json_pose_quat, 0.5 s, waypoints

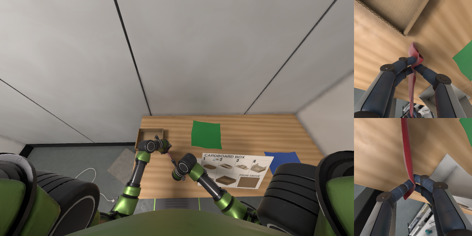R 236 -36 130, 13 -18 -98, 56 -80 22, 0, tips 0 -7 146, 12 5 147, -12 6 147. L 393 76 130, 7 -13 -99, 51 -85 15, 0, tips 0 8 145, 12 -2 147, -12 -3 147. Base. Camera 103 0 971, 56 0 -83, -1 -100 0
{"right": {"position": [0.236, -0.036, 0.130], "rotation": [0.103, 0.948, 0.298, 0.034], "gripper": 0.000, "thumb": [0.000, -0.007, 0.146], "index": [0.012, 0.005, 0.147], "middle": [-0.012, 0.006, 0.147]}, "left": {"position": [0.393, 0.076, 0.130], "rotation": [0.073, 0.961, 0.266, 0.017], "gripper": 0.000, "thumb": [0.000, 0.008, 0.145], "index": [0.012, -0.002, 0.147], "middle": [-0.012, -0.003, 0.147]}, "base": [0.000, 0.000, 0.000]}

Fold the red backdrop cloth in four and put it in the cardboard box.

{"right": {"position": [0.283, -0.041, 0.130], "rotation": [0.142, 0.877, 0.454, 0.072], "gripper": 0.001, "thumb": [0.000, 0.018, 0.132], "index": [0.012, -0.014, 0.137], "middle": [-0.012, -0.014, 0.137]}, "left": {"position": [0.395, 0.119, 0.130], "rotation": [0.093, 0.908, 0.406, 0.039], "thumb": [0.000, -0.015, 0.132], "index": [0.012, 0.017, 0.136], "middle": [-0.012, 0.016, 0.136]}}
